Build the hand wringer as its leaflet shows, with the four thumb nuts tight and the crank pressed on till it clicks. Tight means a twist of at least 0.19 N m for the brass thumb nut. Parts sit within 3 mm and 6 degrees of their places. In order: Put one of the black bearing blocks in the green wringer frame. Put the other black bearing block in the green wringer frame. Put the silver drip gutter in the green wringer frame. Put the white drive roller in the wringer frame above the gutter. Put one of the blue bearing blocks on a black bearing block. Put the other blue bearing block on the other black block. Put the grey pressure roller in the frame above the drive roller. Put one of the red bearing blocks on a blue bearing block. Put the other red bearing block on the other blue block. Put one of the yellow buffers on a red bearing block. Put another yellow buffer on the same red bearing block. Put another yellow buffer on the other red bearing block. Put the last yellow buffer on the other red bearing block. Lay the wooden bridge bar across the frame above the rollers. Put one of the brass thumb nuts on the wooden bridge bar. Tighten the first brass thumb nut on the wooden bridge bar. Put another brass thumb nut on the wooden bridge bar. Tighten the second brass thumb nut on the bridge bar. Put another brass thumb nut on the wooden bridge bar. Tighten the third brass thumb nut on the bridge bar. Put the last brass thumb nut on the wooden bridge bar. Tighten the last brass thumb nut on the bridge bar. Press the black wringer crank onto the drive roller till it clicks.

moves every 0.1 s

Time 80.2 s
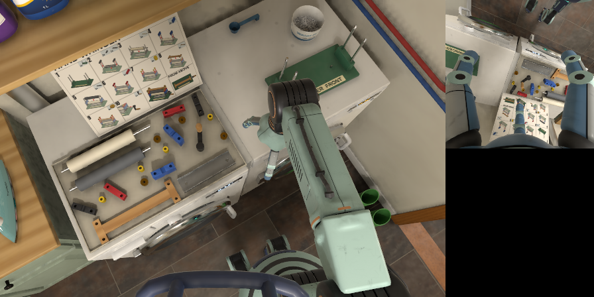C573 R535699315500600500406500465142t500418647i571541647m429541647e550616232

Rt500501500i499499500m501499500
Rt500502500i495497501m505497501
Rt500518505i482489505m518489505
Rt500519505i482490505m518490505
Rt500517504i481490504m519490504
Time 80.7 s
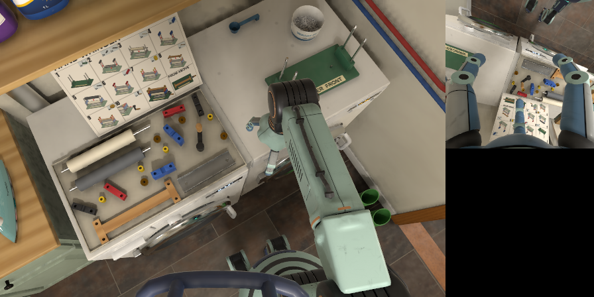C573 R535699315500600500406500465116t500433651i557533651m443533651e550616232

Rt500510501i481490501m519490501
Rt500508500i481489500m519489500
Rt500507500i482489499m518489499
Rt500508499i482489497m518489497
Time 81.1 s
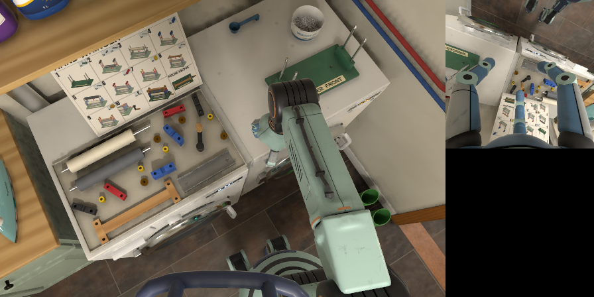C573 R535699315500600500406500465074t500445652i535520652m465520652e550616232

Rt500509498i483490496m517490496
Rt500510497i485491496m515491496
Rt500510496i488493497m512493497
Rt500508497
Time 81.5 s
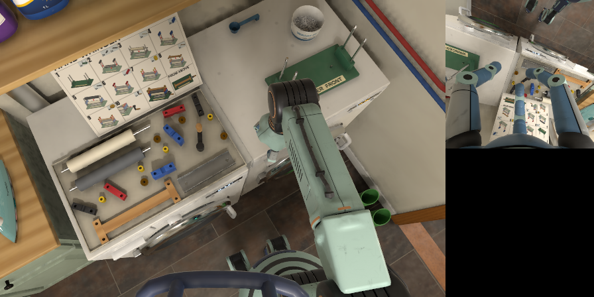C573 R535699315500600500406500465037t500457649i516509648m484509648e550616232

Rt500505498
R491505499500505500500
R478512497500513500500
R465518496500520500500
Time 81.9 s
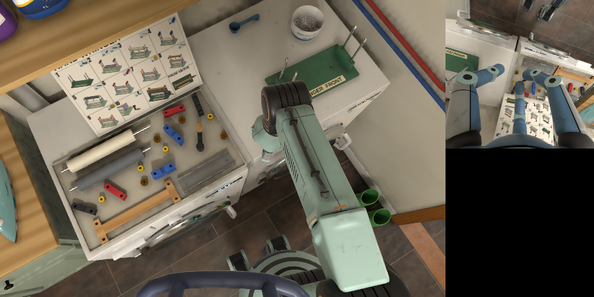C573 R531702315500600500403500474028t500462647i512507647m488507647e550616233

R457522495500525500500
R454524495500528501500
R453525494500529501500
R453525494500528501500
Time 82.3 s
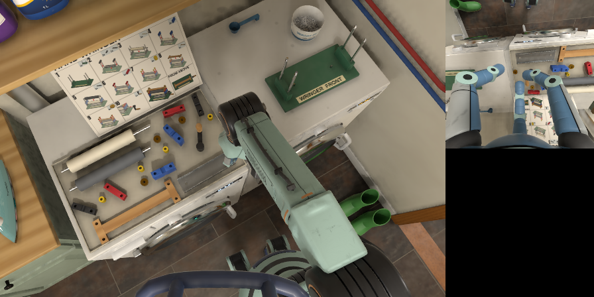C573 R512712313501600500401501514027t500462647i512507647m488507647e547617240

R452525494500528501500
R453524495500528501500
R453525495500528501500
R453525495500528501500
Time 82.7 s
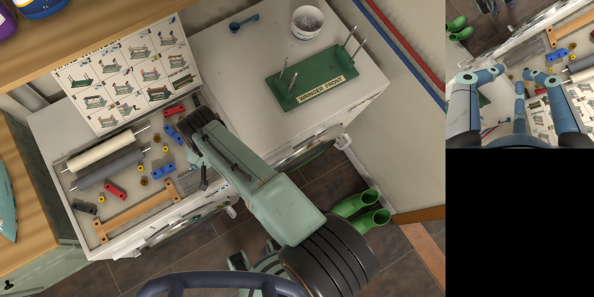C573 R491723310501600500415501553027t500462647i512507647m488507647e538620249

R453524494500528501500
R453524494500528501500
R452525494500528501500
R452525495500528501500
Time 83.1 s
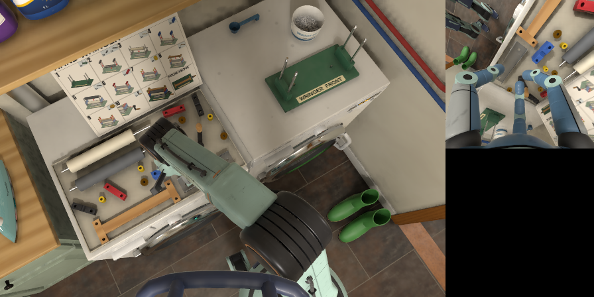C573 R470733307501600500445501583027t500462647i512507647m488507647e525626257

R453525495501528501500
R453525495501528501500
R453524495500528502500
R452525495500528502500
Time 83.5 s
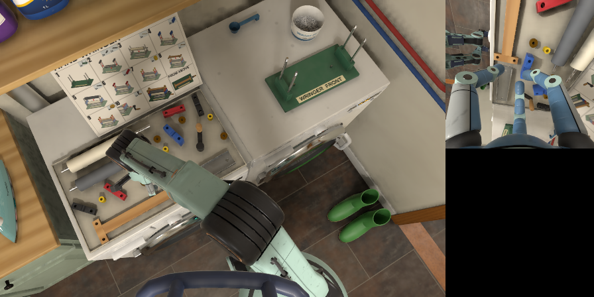C573 R453743305501600500478500598027t500462647i512507647m488507647e510635263

R452525495500528501500
R453524495500528501500
R454524495500527501500
R460522496501524501500
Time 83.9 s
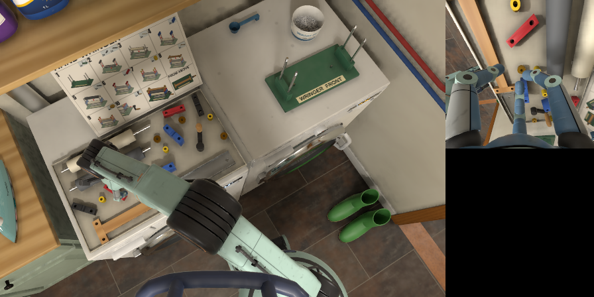C573 R430755303501600499525500597027t500462647i512507647m488507647e495648266

R467517497501519501500
R479511498500512501500
R492504499500505501500
hold
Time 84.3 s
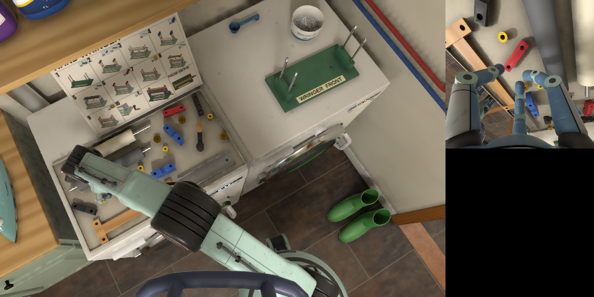C573 R420760301501600500543500590027t500462647i512507647m488507647e488656266

hold
hold
B503501506
B510505521
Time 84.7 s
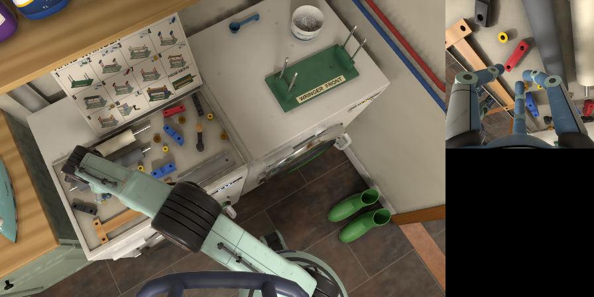C573 R420760301500600500543500590027t500462647i512507647m488507647e488655266

R499501501 B518509538
B523512549
B523512550
B518509540
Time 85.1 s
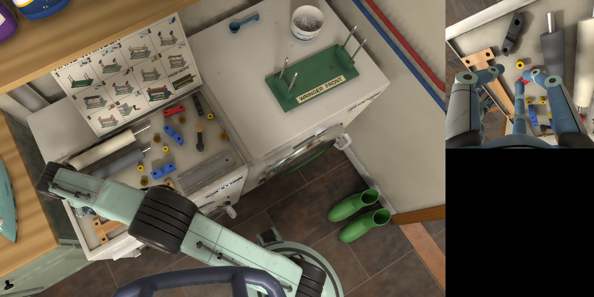C573 R403760290500600500530500595027t500462647i512507647m488507647e476656264

B509505521
hold
hold
hold
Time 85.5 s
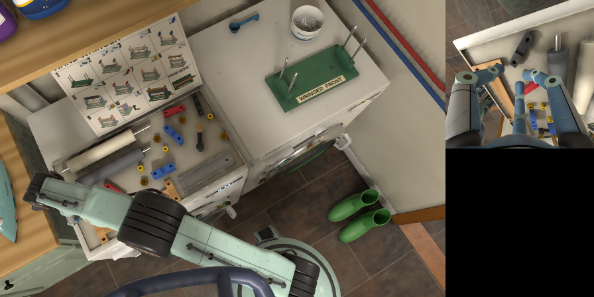C573 R399760286500600500527500596027t500462647i512507647m488507647e473656263

hold
hold
hold
R500504500
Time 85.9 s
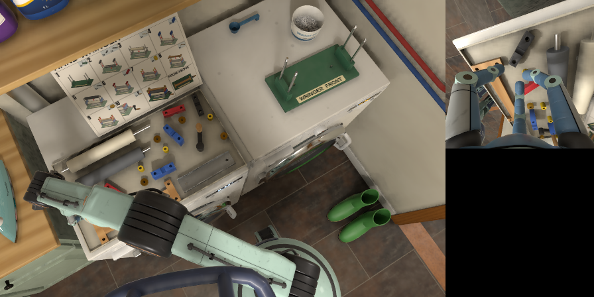C573 R400760286500600500527500596027t500462647i512507647m488507647e473656263

R500507501
hold
hold
hold
hold
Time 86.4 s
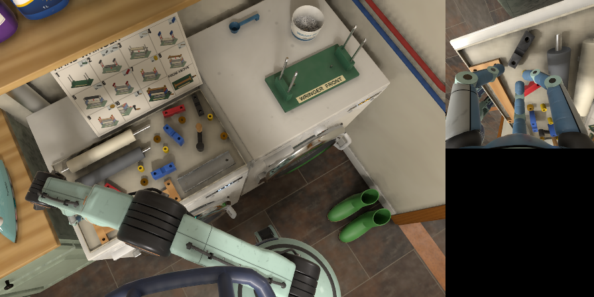C573 R400762286500600500527500596027t500462647i512507647m488507647e473657263

hold
R497512498500501500500
R494523496
R495526496500501500500
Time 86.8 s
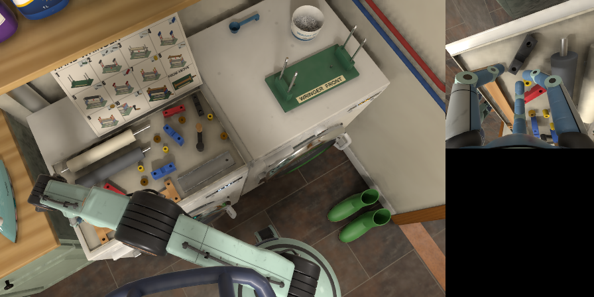C573 R398768285500600500528500596027t500462647i512507647m488507647e470660263

R497523498500501500500
R499519500
R500515500
R501508500
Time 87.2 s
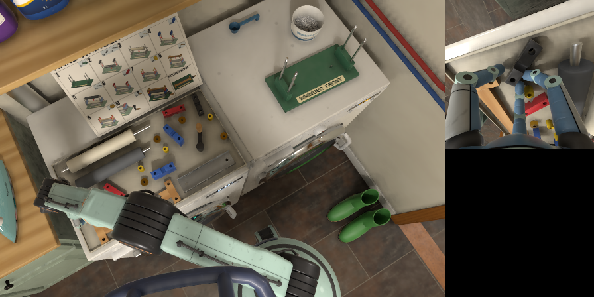C573 R398775285500600500529500596027t500462647i512507647m488507647e468664264

hold
hold
hold
Rt500506500i498499500m502499500
Rt500512500
